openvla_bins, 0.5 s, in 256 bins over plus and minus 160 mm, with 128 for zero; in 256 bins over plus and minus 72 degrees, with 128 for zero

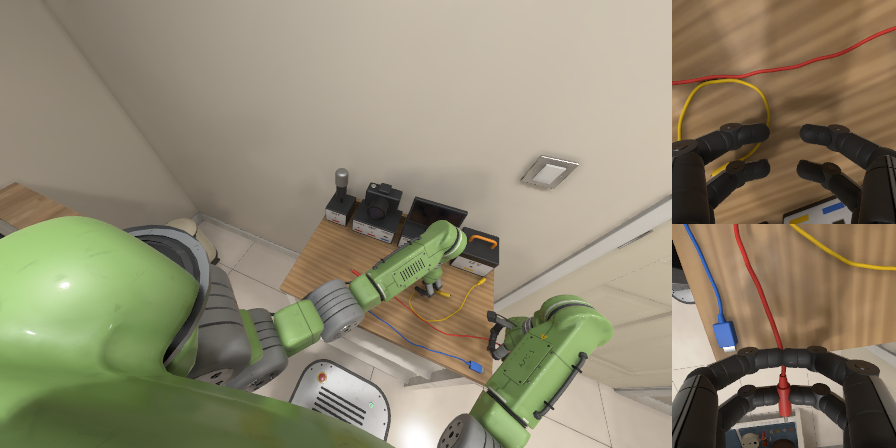R 448 337 622, -1 61 79, 54 -67 52, 0, tips 19 -6 129, 18 5 129, -18 10 128, -18 -11 128. L 261 191 739, 1 61 79, -59 -63 49, 24, tips 19 20 130, 18 -20 130, -18 -20 131, -18 20 131. Base. Camera 749, 0 -61 -79

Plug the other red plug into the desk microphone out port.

128 128 128 128 128 128 0 128 128 128 128 128 128 128 128 128 128 128 128 87 118 133 128 91 80 50 128 128 128 128 128 128 128 128 128 128 128 128 128 128 128
